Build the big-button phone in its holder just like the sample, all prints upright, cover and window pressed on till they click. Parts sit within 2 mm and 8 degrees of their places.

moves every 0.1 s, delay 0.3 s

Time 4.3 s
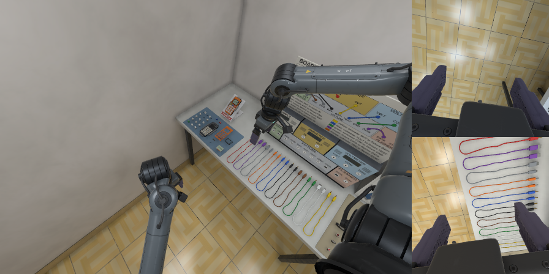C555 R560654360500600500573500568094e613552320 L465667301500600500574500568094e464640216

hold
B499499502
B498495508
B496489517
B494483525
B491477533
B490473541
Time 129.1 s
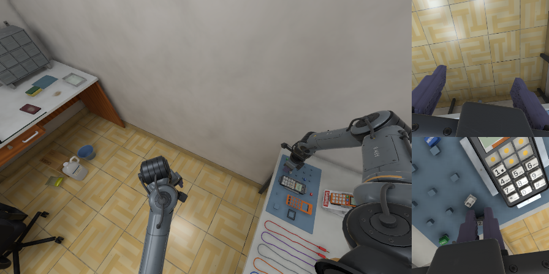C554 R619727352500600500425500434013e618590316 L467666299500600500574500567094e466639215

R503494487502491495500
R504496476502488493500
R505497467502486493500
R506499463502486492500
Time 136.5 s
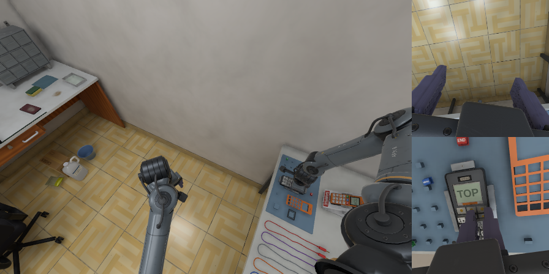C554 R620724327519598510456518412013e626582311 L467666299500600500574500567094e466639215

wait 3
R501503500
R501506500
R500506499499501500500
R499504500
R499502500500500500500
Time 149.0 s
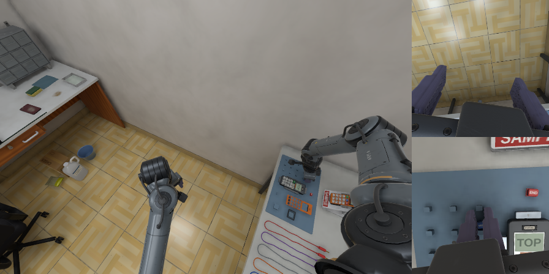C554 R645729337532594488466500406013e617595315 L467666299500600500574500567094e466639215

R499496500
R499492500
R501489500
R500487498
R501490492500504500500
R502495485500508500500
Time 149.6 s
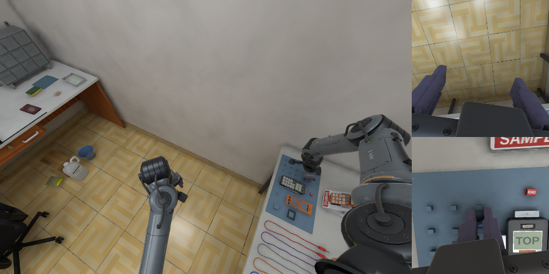C554 R645727337532594488466500406013e618593315 L467666299500600500574500567094e466639215

R502500482500509500500
R501503485500509500500
R500503492
hold
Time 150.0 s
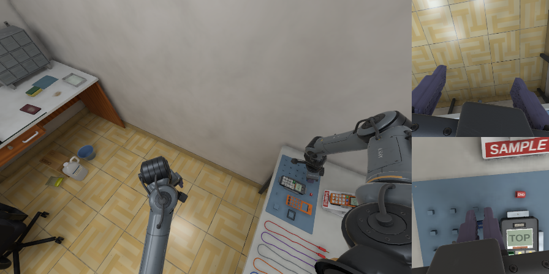C554 R646723333531594487461500408013e621588314 L467666299500600500574500567094e466639215

hold
hold
R500506500
R500511500
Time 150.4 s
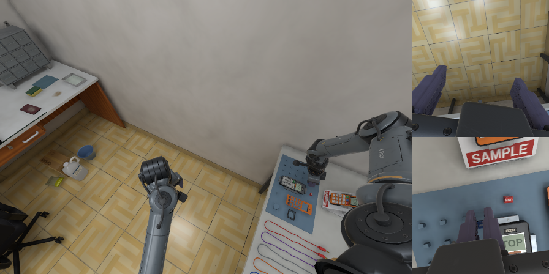C554 R646724329530594484453500411013e622588314 L467666299500600500574500567094e466639215

R500511500e491509504
R500508500
R500505501
R501503499500500500510
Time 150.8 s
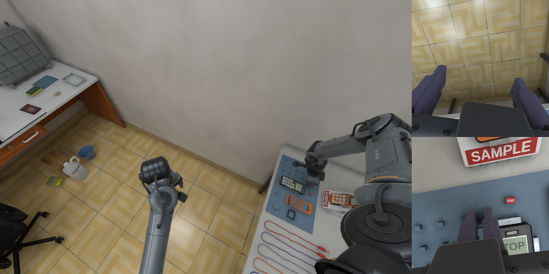C554 R646727329530594484453500411013e620591314 L467666299500600500574500567094e466639215

R500501500500500500508
hold
hold
hold
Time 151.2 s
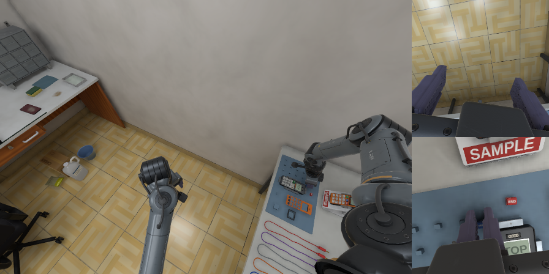C554 R646729329530594484454500411013e618593315 L467666300500600500574500567094e466639215

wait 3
R500497500
R500493500
R501489500
R500488500500500501500
R500493500503500505500
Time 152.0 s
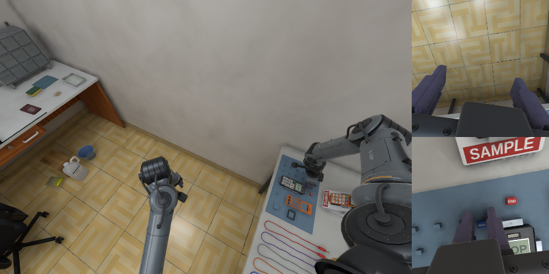C554 R646729329530594484454500411021e618593315 L467666299500600500574500567094e466639215

R499499501505501510500
R500502500507501514500
R499502500508500516500
R499501500508500515500
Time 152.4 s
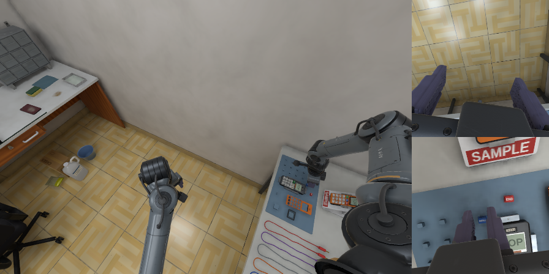C554 R646725330527595486454500411021e622588313 L467666300500600500574500567094e466639215

R499501500506500512500
R499501500503500507500
hold
hold
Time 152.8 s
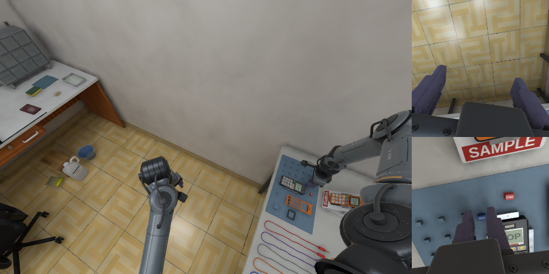C554 R646725330506600497453500412021e626584310 L467666299500600500574500567094e466639215

hold
R500505500500501500500
R500509500
R500509499500501500500
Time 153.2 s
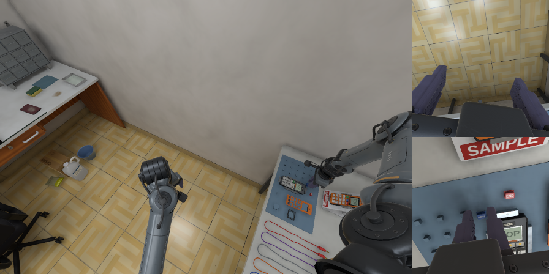C554 R645726330500600500453499412021e627584310 L467666299500600500574500567094e466639215

R501507500
R501504500
R500502500
R500501500
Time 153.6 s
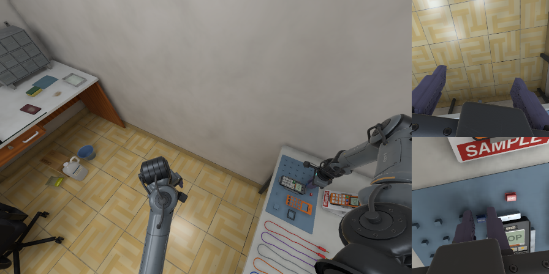C554 R645729330500600499452499412021e626587310 L467666299500600500574500567094e466639215

hold
hold
R500500500500500500489
hold
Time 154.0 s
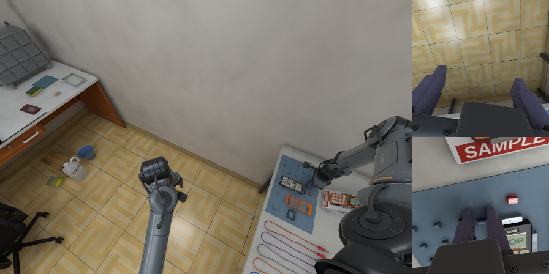C554 R645730330500600500452500412021e625589310 L467666299500600500574500567094e466639215

hold
hold
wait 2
R500499500500500500497
R500496500500500500497
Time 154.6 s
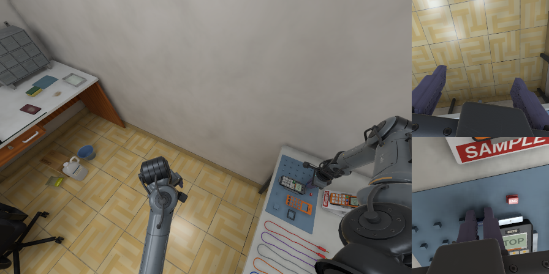C554 R646730330500600500452500412013e625589310 L467666299500600500574500567094e466639215

R500493500500500500497
R500489500501500500497
R499487500501500499505
R495489500501500498500
R488493500502499496500
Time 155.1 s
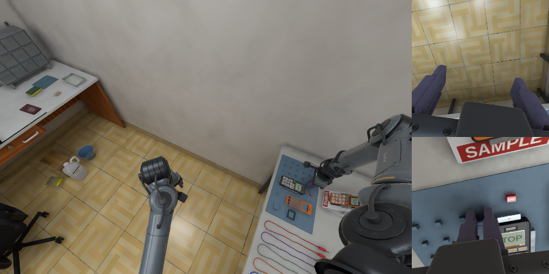C554 R645728330500600500452500412013e626587310 L467666299500600500574500567094e466639215

R477495500503499494500
R468497499503499493500
R466499498503499492500
R468501498503499493500
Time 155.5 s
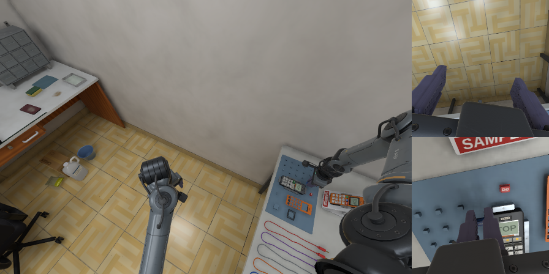C554 R642723329505600503453505412012e628581309 L467666299500600500574500567094e466639215

R477503499503499494500
R487505500503499495500
R495504499
hold
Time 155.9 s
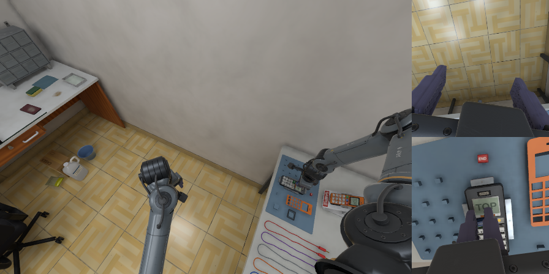C554 R627723329515599508455514412012e627580310 L467666299500600500574500567094e466639215

hold
hold
R500500500
R500501500
R500504501
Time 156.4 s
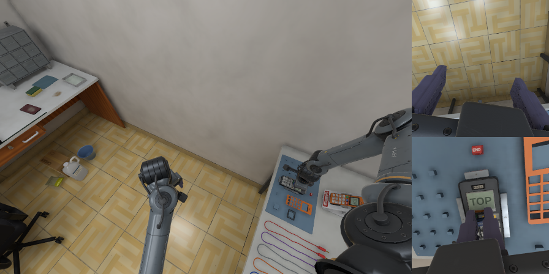C554 R625724329518598510456517412012e626582311 L467666300500600500574500567094e466639215

R500506500
R500505499
R499503500
R498501500
hold
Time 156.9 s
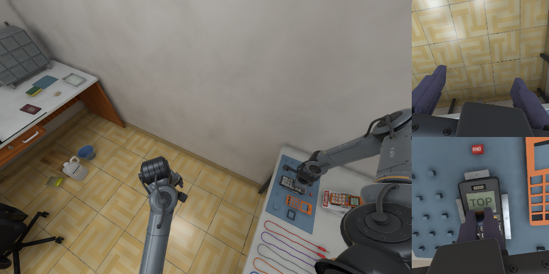C554 R625726329518598510456517412012e625584311 L467666299500600500574500567094e466639215

R499500500
R499500500
hold
hold
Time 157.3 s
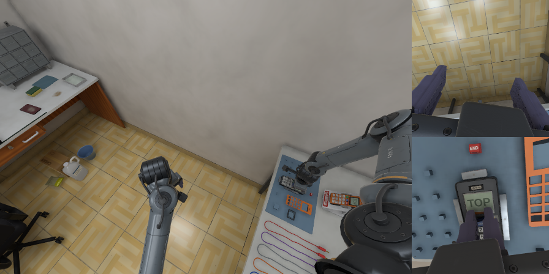C554 R625727329519598510456517412012e625584312 L467666299500600500574500567094e466639215

hold
hold
R498500500
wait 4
R500499500
R499498500
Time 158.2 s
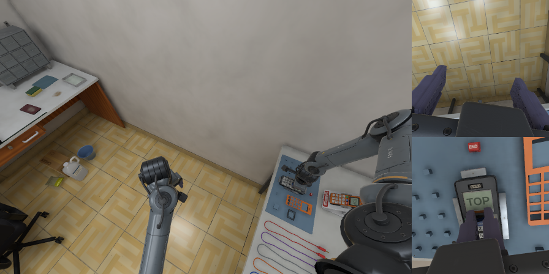C554 R624726329518598510456517412012e625584312 L467666299500600500574500567094e466639215

R501498501
R504500501
R503502500
hold
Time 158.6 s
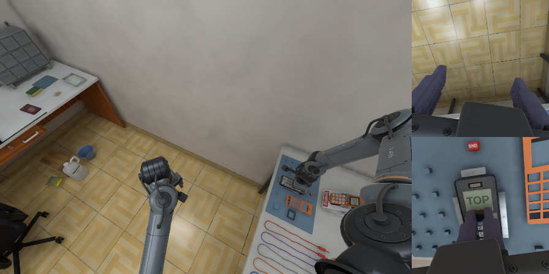C554 R624726329518598510456517412012e625584312 L467666299500600500574500567094e466639215

R499501500
R499501500
R498501499
hold
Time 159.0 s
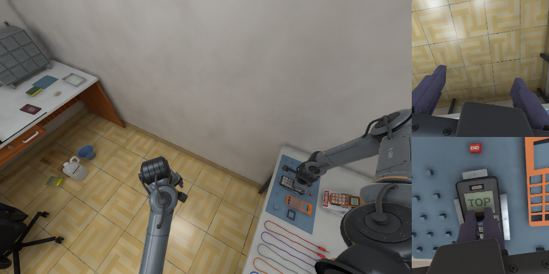C554 R625726329518598510456517412012e625584312 L467666299500600500574500567094e466639215

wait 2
R499499500
R499498500
R502498501
R504500501
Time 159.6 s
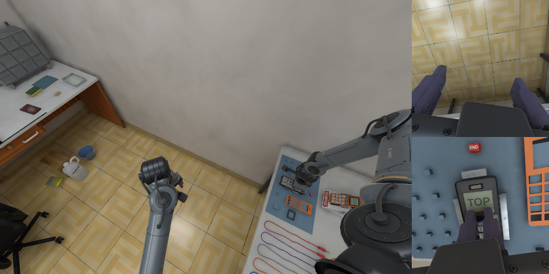C554 R624726329519598510456517412012e625584312 L467666300500600500574500567094e466639215

hold
R500502500
R498502500
R498501499
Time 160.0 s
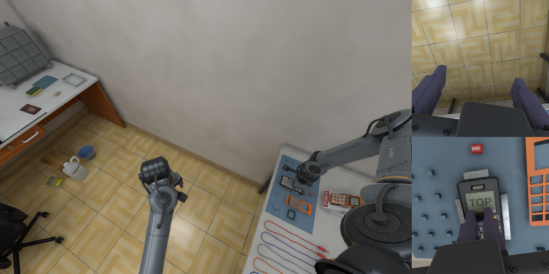C554 R625726329518598510456517412012e625584311 L467666299500600500574500567094e466639215

R498500499
R498500500
R498500500
hold
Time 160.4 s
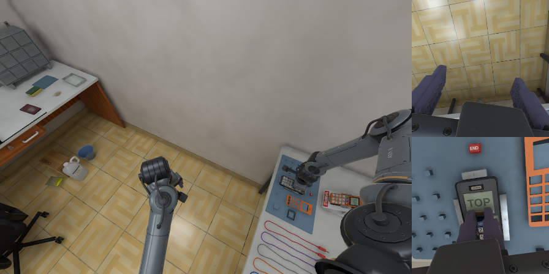C554 R625727329519598510456517412012e625585312 L467666299500600500574500567094e466639215

hold
R498500500500500500510
R498500500500500500508
hold
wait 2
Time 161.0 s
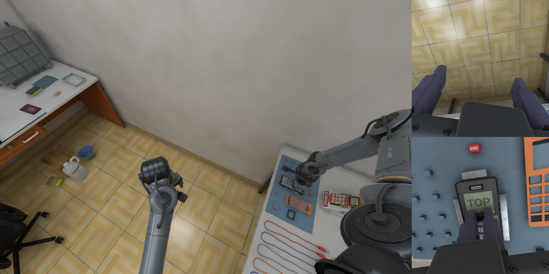C554 R625727329519598510456518412012e625585312 L467666299500600500574500567094e466639215

hold
hold
hold
hold
hold
